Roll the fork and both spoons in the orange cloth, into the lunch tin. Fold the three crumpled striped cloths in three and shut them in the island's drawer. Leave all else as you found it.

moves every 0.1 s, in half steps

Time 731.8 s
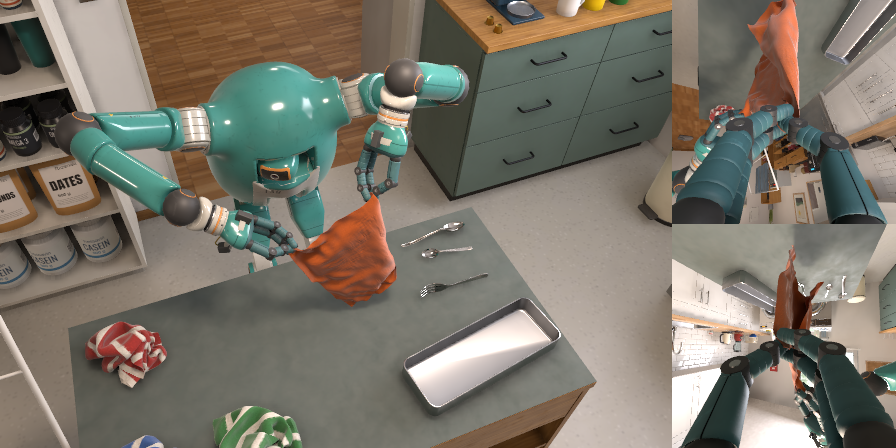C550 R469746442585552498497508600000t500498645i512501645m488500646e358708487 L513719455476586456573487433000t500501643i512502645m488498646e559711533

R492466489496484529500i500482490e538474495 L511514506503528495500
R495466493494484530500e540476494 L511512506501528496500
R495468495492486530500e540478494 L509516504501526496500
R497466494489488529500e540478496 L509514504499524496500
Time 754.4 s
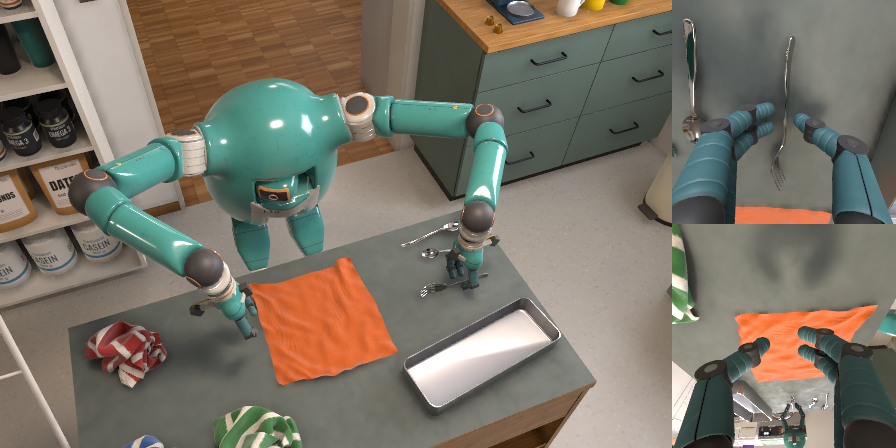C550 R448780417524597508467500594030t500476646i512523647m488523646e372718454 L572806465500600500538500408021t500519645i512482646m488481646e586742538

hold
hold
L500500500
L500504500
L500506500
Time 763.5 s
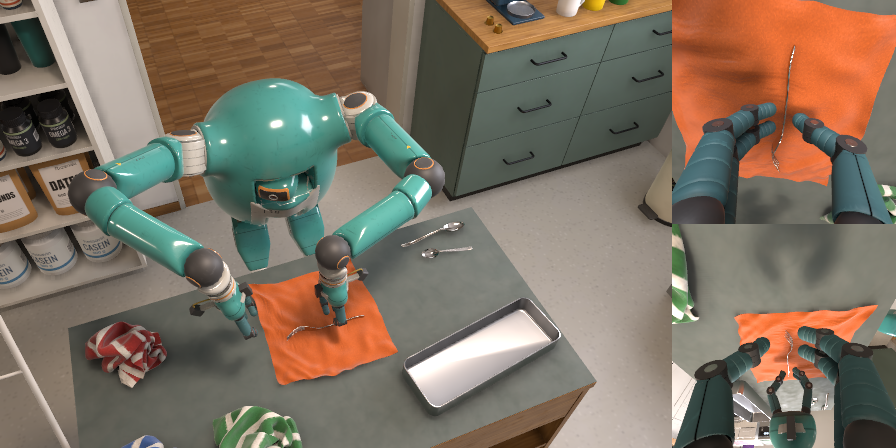C550 R448780417524597508467500594030t500476646i512523647m488523646e372718454 L493799435500600500539501408018t500518645i512484646m488483647e544742489

L530476521500504500500
L549476531500504500500
L565476540500504500500
L575476549502504500500
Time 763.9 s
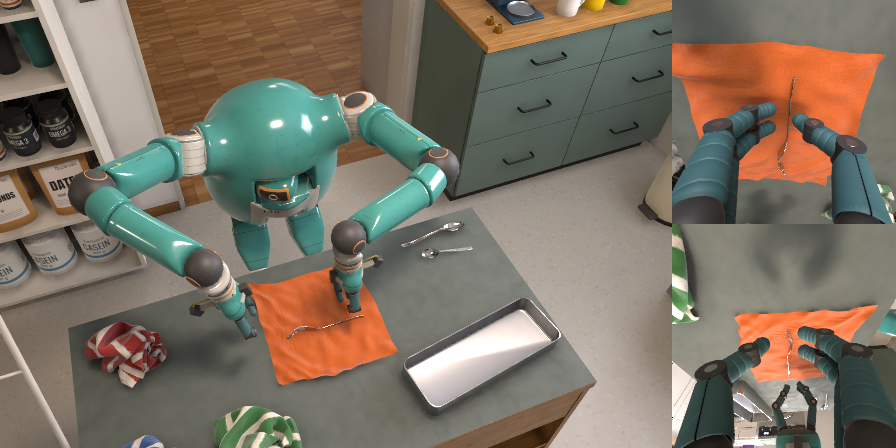C550 R448780417525597508467500594030t500476646i512523647m488523646e372718454 L503793441500600500537500407018t500518645i512484646m488483647e554739495

L584480555502504500500
L589482558500504502500e575486571
L589486558500504502500e570488578
L584488557502504500500e559494574
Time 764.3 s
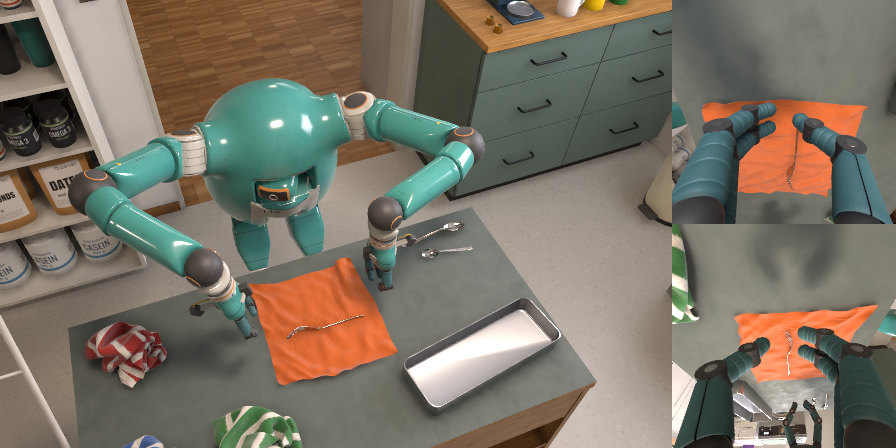C550 R448780417525597508467500594030t500476646i512523647m488523646e372718454 L522789453499600500534500406018t500518645i512484646m488483647e570736511

L575494553502504500500e548496568
L570500547502504500500
L566500544502504500500
L566502544502504500500
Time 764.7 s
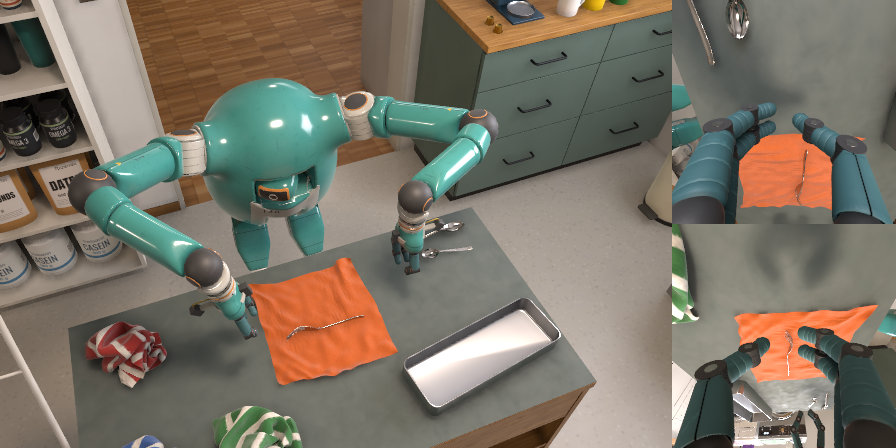C550 R448780417525597508467500594030t500476646i512523647m488523646e372718454 L537789464499600500531501405018t500518645i512484646m488483647e580736526

L563502543500504500500
L561504543500504500500
L561506543500504500500
L561508543500504500500
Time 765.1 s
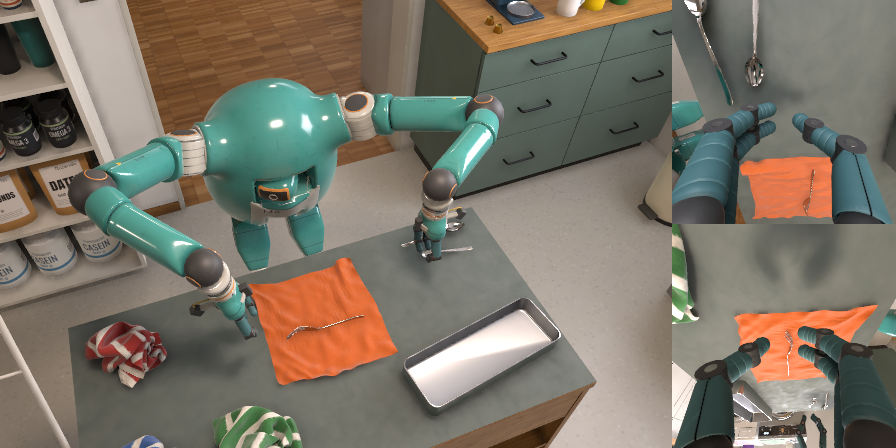C550 R448780417525597508467500594030t500476646i512523647m488523646e372718454 L551789474499600500528500404018t500518645i512484646m488483647e585736541

L561510543500504500500
L561512543502504500500
L559514542502504500500
L557516542500504500500
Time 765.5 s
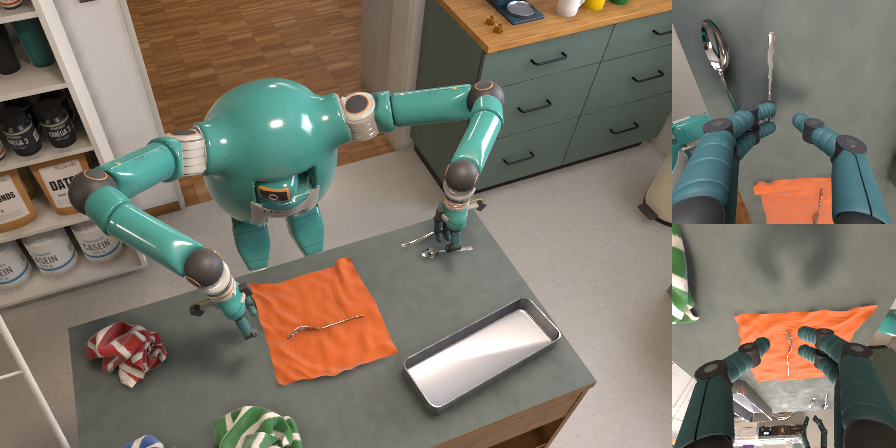C550 R448780417525597508467500594030t500476646i512523647m488523646e372718454 L565792484499600501525501403018t500518645i512484646m488483647e588736554

L557520542500504500500
L553520541500504500500
L533514524
L512504508
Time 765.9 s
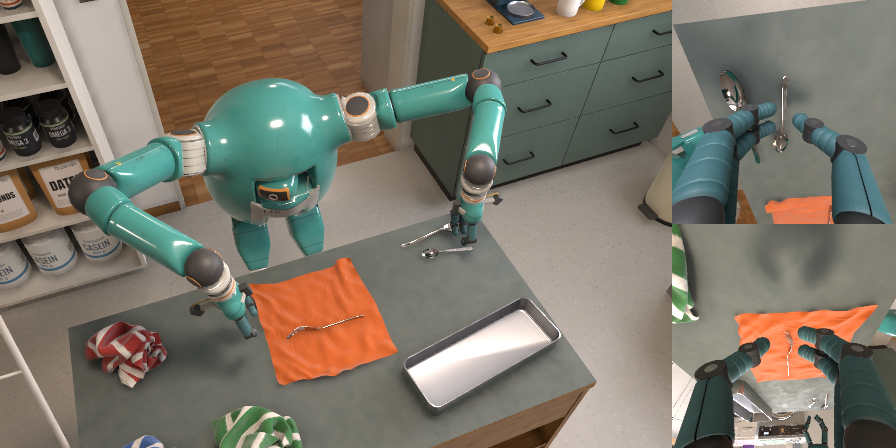C550 R448780417525597508467500594030t500476646i512523647m488523646e372718454 L575796492499600500522501403018t500518645i512484646m488483647e588735565

hold
hold
Li500499500m500499500
Lt500508503i500491503m500491502
Lt500526506i500473505m500473505
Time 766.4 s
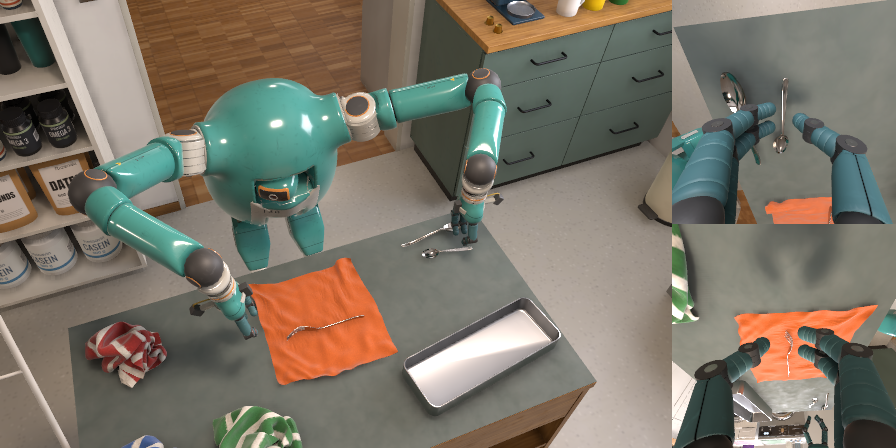C550 R448780417524597508467500594030t500476646i512523647m488523646e372718454 L575796492499600501522501403021t500519646i512482647m488482647e588735565

Lt500543504i500457503m500455503
Lt500548497i500456498m500453497
Li500466495m500467495
Lt500519494
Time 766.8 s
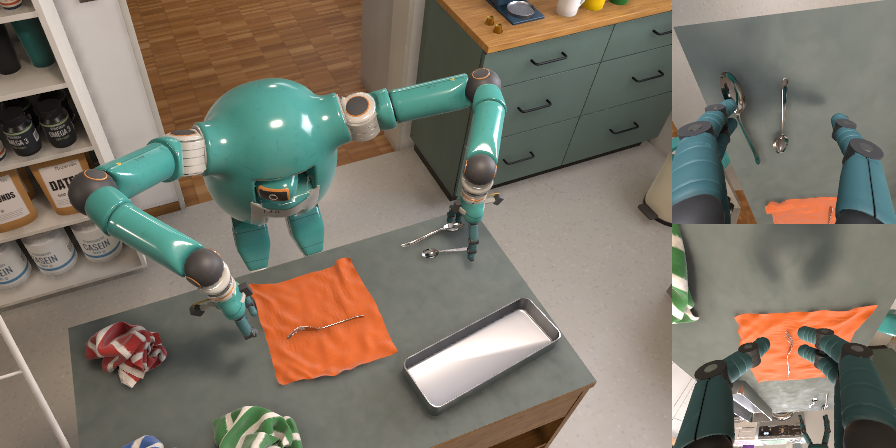C550 R448780417524597508467500594030t500476646i512523647m488523646e372718454 L575796492499600501522501403118t500569648i512435649m488433649e588735565

Lm500493498
Lt500503499
Lt500500501
L500502500t500494501i500504500m500504500
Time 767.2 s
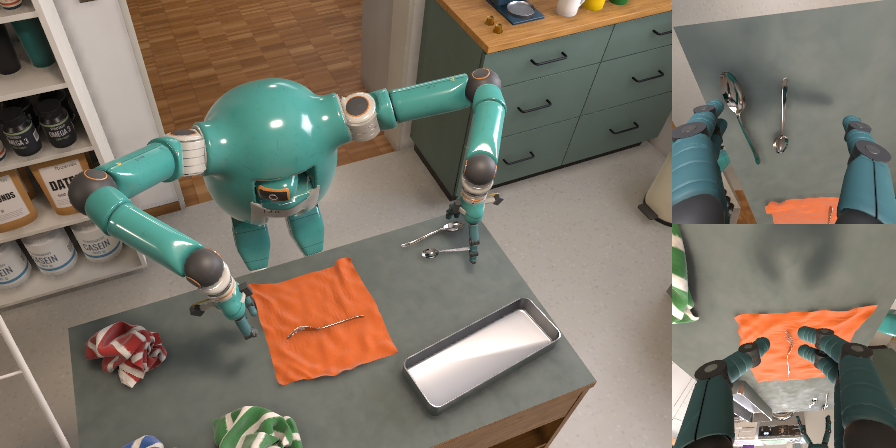C550 R448780417524597508467500594030t500476646i512523647m488523646e372718454 L575796492499600501522501403126t500576645i512427647m488426647e588735565

L500506500t500487500i500511500m500512500
L502510500i500511500
L502512502t500491499i500510499m500510499
L502512502t500493499i500510499m500510499
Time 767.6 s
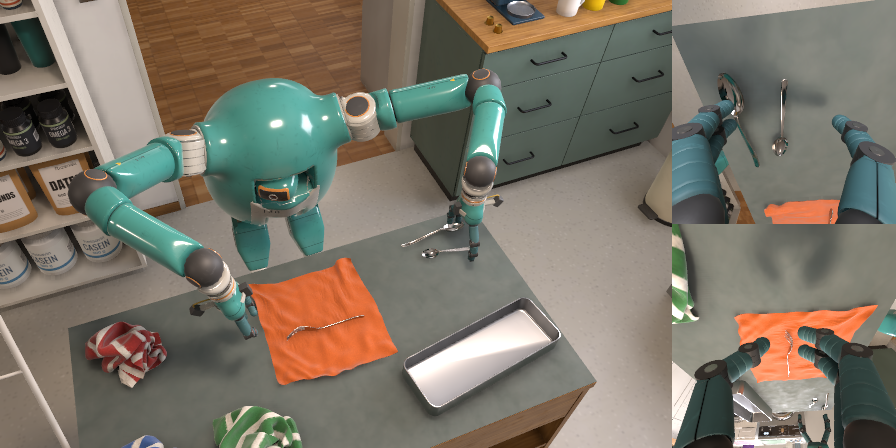C550 R448780417524597508467500594030t500476646i512523647m488523646e372718454 L575798492499600501522501403107t500563646i512439647m488439647e588736565

L502512502500500498500t500494500i500511500m500511500
L502512500t500494500i500512500m500512500
L502512502t500494500i500512498m500512498
L502512502t500493500i500512494m500512494
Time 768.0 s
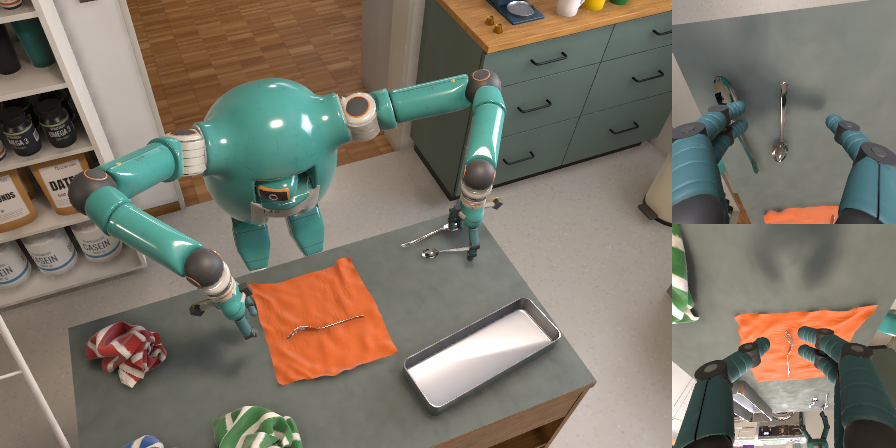C550 R448780417524597508467500594030t500476646i512523647m488523646e372718454 L576800492500600500522500403086t500555646i512453646m488453646e588736565

L502510502t500492500i500513488m500513488
L502510500t500491499i500513486m500512486
L502512500t500491496i500511490m500511490
L502512500t500491492i500510495m500510495
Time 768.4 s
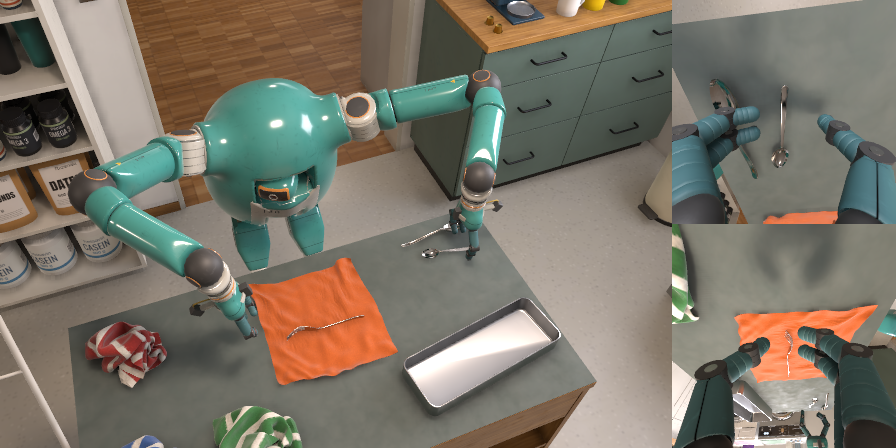C550 R448780417524597508467500594030t500476646i512523647m488523646e372718454 L576803492500600500522500403059t500545644i512469632m488469632e588737565

L502512502t500490488i500509498m500510498
L502512502t500488487i500506499m500506499
L502512502t500490492i500505500m500505500
L502510500t500492496i500504500m500504500
